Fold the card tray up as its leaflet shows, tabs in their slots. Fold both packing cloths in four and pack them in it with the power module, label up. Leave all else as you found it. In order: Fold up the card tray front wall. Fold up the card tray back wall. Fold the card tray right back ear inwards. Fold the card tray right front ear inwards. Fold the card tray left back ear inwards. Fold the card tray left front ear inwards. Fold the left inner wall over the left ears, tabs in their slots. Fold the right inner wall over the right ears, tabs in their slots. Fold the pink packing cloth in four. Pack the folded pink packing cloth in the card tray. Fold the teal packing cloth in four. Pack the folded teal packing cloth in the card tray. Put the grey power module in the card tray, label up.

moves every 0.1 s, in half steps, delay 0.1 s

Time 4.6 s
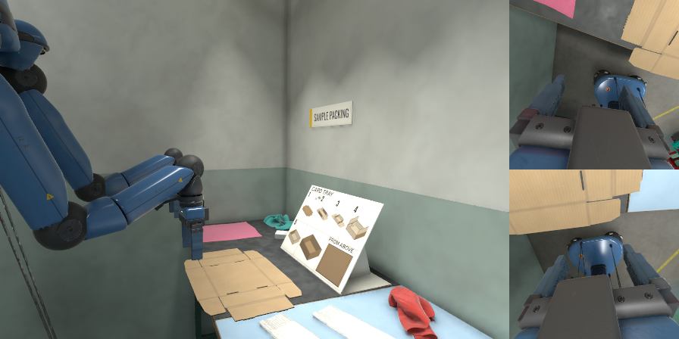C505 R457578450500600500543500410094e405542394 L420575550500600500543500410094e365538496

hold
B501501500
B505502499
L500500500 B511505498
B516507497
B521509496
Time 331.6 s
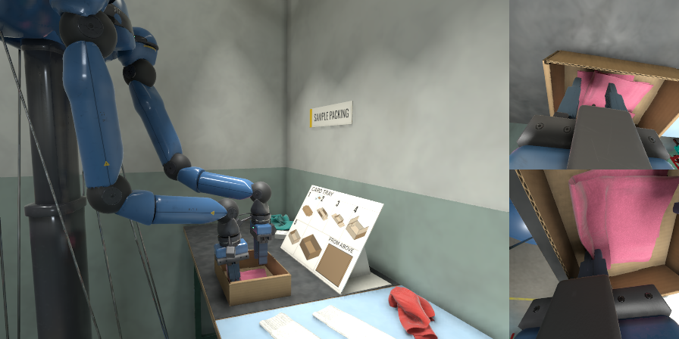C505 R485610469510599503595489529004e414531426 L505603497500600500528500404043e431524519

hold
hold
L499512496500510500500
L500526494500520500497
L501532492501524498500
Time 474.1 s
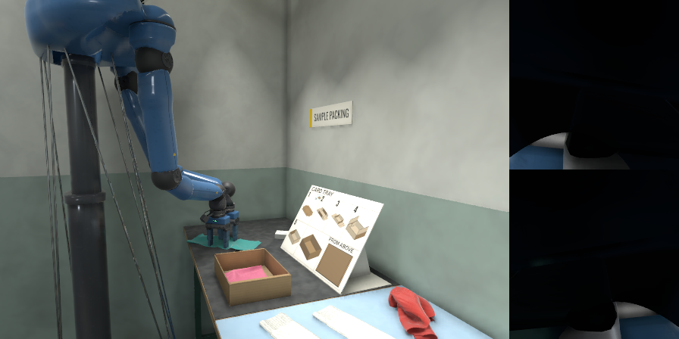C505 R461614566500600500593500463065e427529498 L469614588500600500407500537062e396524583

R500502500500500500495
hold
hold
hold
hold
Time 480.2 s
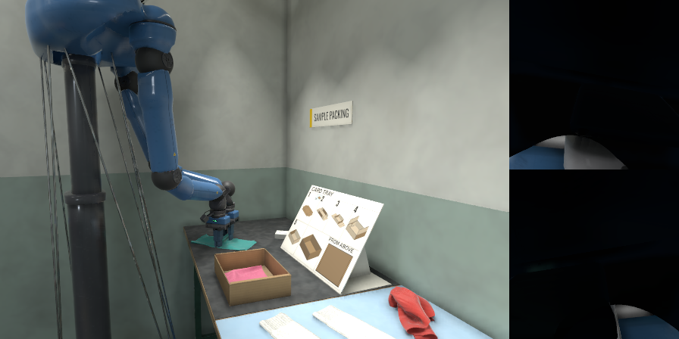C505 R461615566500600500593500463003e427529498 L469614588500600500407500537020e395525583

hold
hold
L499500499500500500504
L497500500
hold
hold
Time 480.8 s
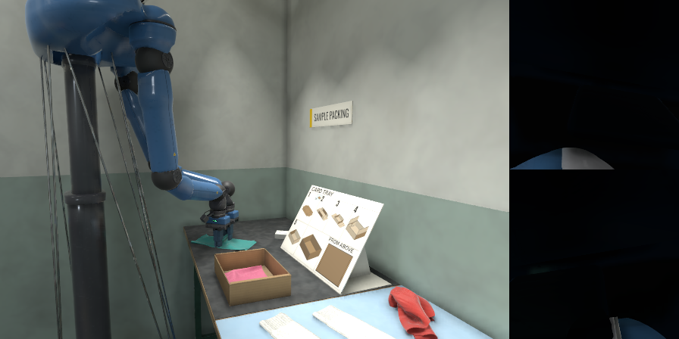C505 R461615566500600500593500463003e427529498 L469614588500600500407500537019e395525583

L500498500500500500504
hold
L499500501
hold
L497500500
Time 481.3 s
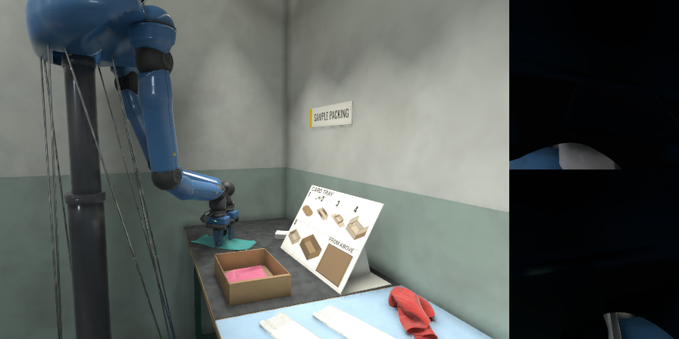C505 R461615566500600500593500463003e427529498 L469614588500600500407500537023e395525583

L497500500
L496502502
L499502501
L500504500
L500504500
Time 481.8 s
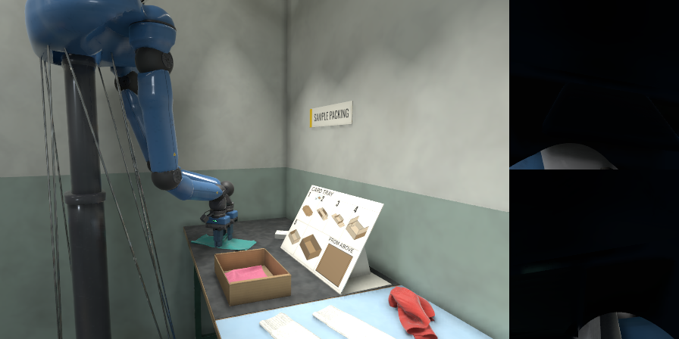C505 R461615566500600500593500463003e427529498 L468614588500600500407500537023e394525583

L500504500
L500504500500500500497
L500504500500500500496
L500504500500500500508
hold
L500504500499500501497
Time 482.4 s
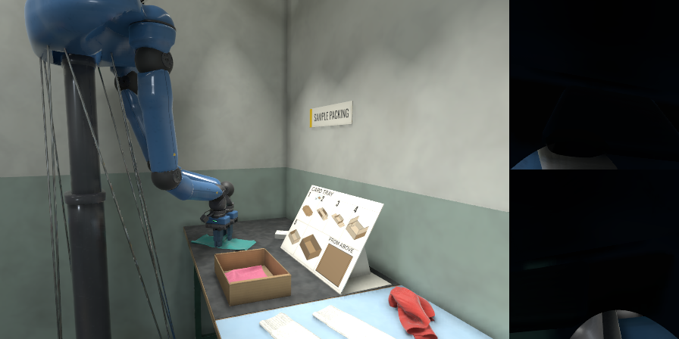C505 R461615566500600500593500463003e427529498 L468614588501600500407500537019e394525583

hold
hold
hold
hold
hold
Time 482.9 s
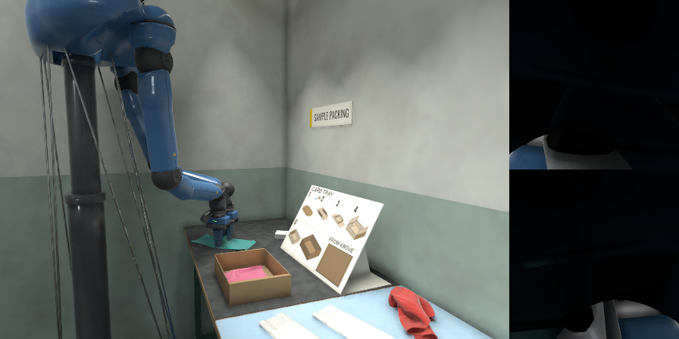C505 R461615566500600500593500463003e427529498 L468614588500600500407500537016e395525583

L500506500500500500496
hold
hold
L500504500500500500496
hold
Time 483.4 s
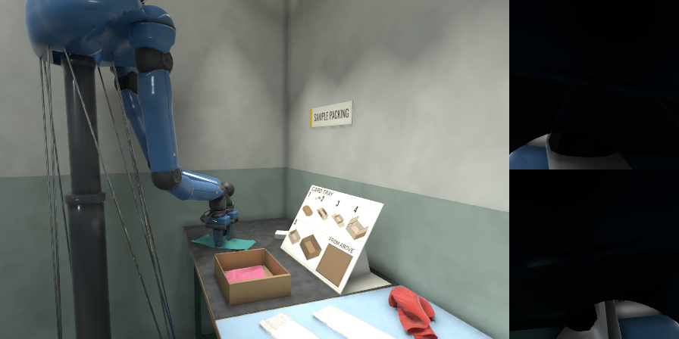C505 R461615566500600500593500463003e427529498 L469614588501600500407500536010e395525583

hold
hold
L500506500500500500497
hold
hold
L499504499499502501496
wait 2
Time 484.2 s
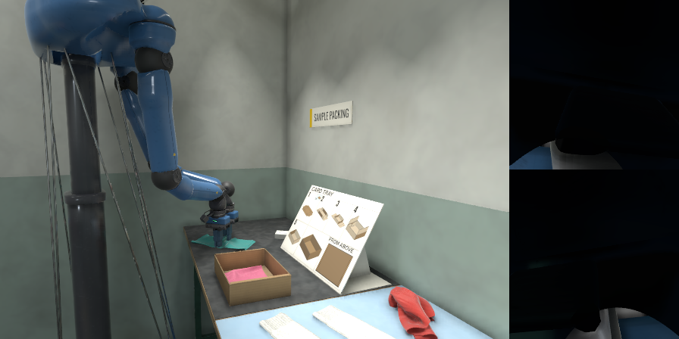C505 R461615566500600500593500463003e427529498 L469614588500600500407500537006e395525583

L500504500
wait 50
R500500497 L500502500
hold
R500498500 L500500500
R500494500 L500498500
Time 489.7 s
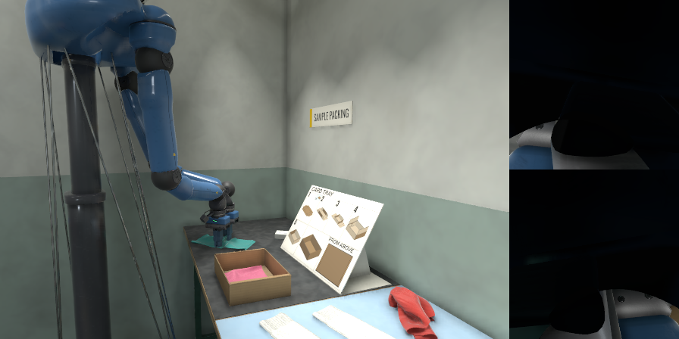C505 R461614566500600500593500463003e427529498 L469614588500600500407500537006e395525583

R500488500 L500490500
R500482500 L500482500
R500480500 L500480500
R500478500 L500480500
R500478500 L500478500
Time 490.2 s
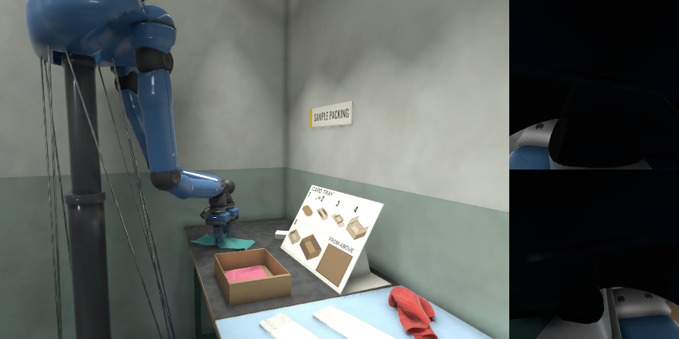C505 R461610566500600500593500463003e426529497 L469610588500600500407500537006e393525583

R500476500 L500474500
R500476500 L500474500
R500476500 L500476500
R499476499 L499476499
R500476500 L499478499
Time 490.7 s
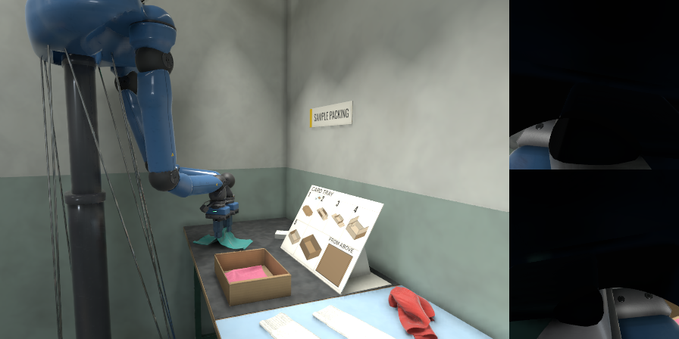C505 R461603566500600500593500463003e426529495 L469603588500600500407500537006e391526583

R500486500 L500486500
hold
hold
hold
R504488498 L506488497
R508476497 L510476496
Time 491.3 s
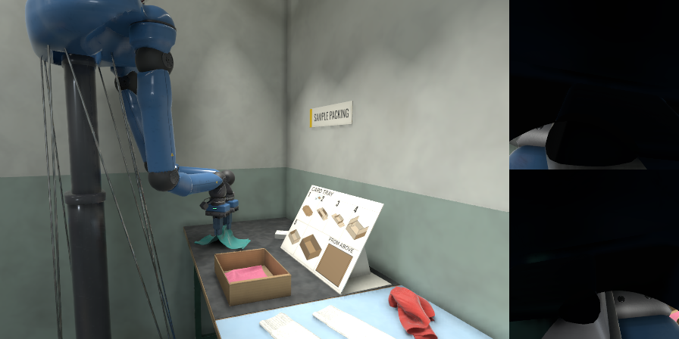C505 R461601566500600500593500463003e426529495 L469601588500600500407500537006e391526583

R510472496 L513472495
R510474496 L511474494
R510474496 L510474496
R510474496 L511476497
R513478495499500499500 L513476495
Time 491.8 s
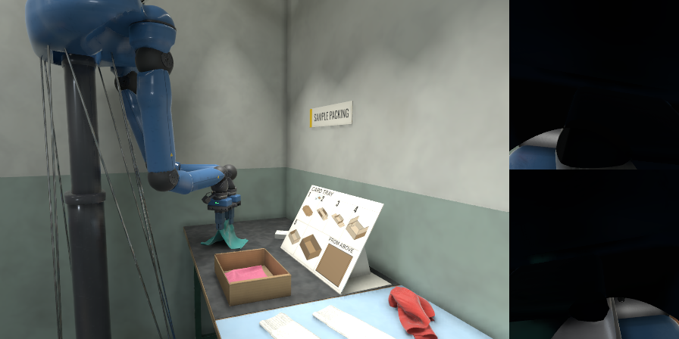C505 R464593564500600500593500463003e426530494 L472594586500600500407500537006e393525583

R513480495 L513478495500500497500
R513480495500500497500 L513480495
R513480495 L511480494
R511480494499500499500 L513480493499500499500
R514480494497500497500 L514482494
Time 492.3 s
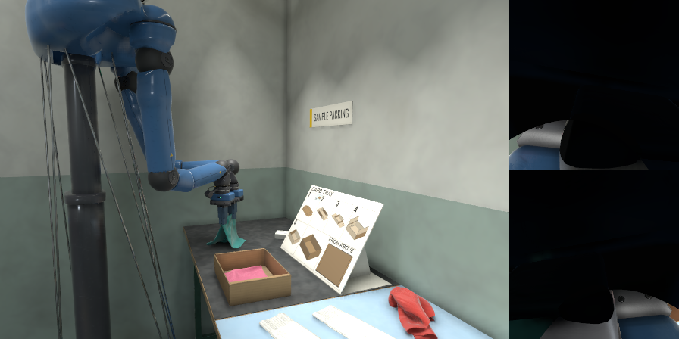C505 R467588563501600500593499463003e426530494 L476588585501600500407501537006e395525582

R514480494 L513480495500500497500
R513480495500500497500 L513480495
R508480497498500496500 L508480497498500496500
R504478498498500496500 L504476498
R501476499498500496500 L501478499498500496500
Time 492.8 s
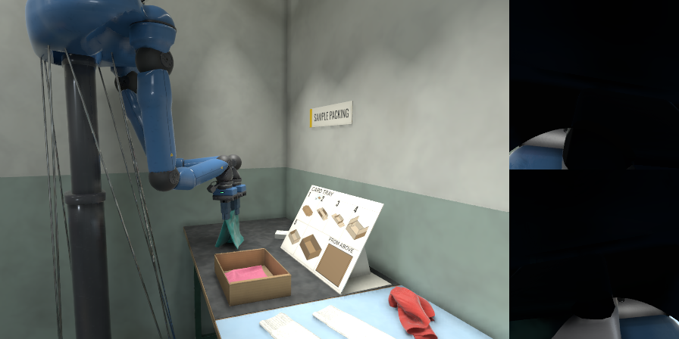C505 R470583562504600498593496463003e426529495 L479583584504600499407504537006e397524582

R503478497498500496500 L504476498497500494500
R504478498498500496500 L503478500
R503478500498500496500 L503480500498500496500
L501486499
hold
